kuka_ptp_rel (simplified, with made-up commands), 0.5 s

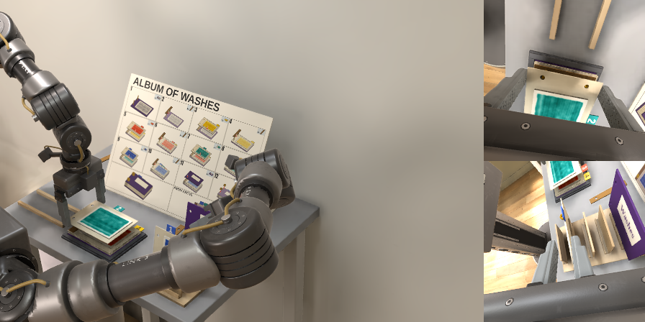R joints 123 47 -120 98 -46 63 -108, 478 -222 157, -32 68 -66, 94 14 -32, 20. L joints 122 17 -110 126 -64 20 117, 408 119 57, 0 0 -100, 99 16 0, 99. Torso joints 528. Camera -324 -1206 1136, 57 61 -54, 72 -69 -2

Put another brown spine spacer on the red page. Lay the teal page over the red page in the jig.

R: PTP_REL {A1 0.61, A2 0.68, A3 -0.34, A4 1.12, A5 0.08, A6 -1.96, A7 -2.01}
L: PTP_REL {A1 -0.04, A2 -0.07, A3 -0.02, A4 -0.11, A5 0.01, A6 -0.01, A7 -0.04}
L: GRIP(96.0)
